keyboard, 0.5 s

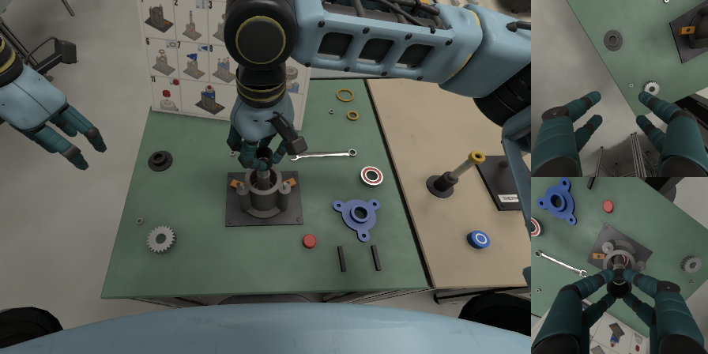R -4 359 250, 0 100 0, -85 0 -53, 10, tips 19 -14 130, 19 12 130, -19 12 130, -19 -12 130. L -298 325 241, 0 100 0, 88 0 -47, 48, tips 19 32 131, 19 -32 131, -19 -32 131, -19 32 131. Base. Camera 541, 0 87 49, 100 0 0

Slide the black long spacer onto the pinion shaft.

R> f47 w1 x10
